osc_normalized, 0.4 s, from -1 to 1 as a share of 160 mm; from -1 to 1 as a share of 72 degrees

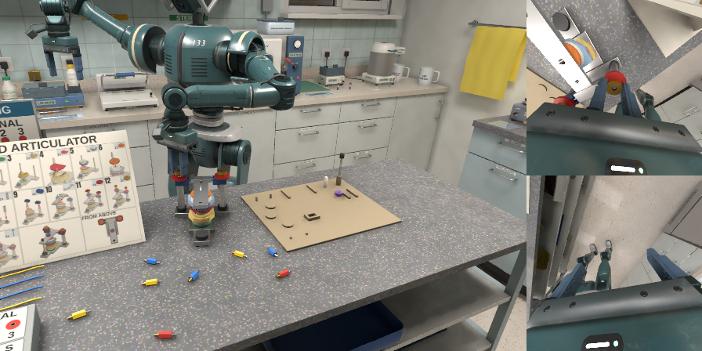R 375 -301 341, 0 0 -100, 0 -100 0, 110. L 496 218 150, 0 0 -100, -15 -99 0, 25. Base. Camera 1299 813 600, -83 -35 -43, -40 92 3

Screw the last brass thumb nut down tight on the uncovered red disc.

[0.000, 0.000, 0.000, 0.000, 0.000, 0.000, -1.00, 0.000, 0.000, 0.000, -0.001, -0.001, -0.675, 0.61, 0.000, 0.000, 0.000]
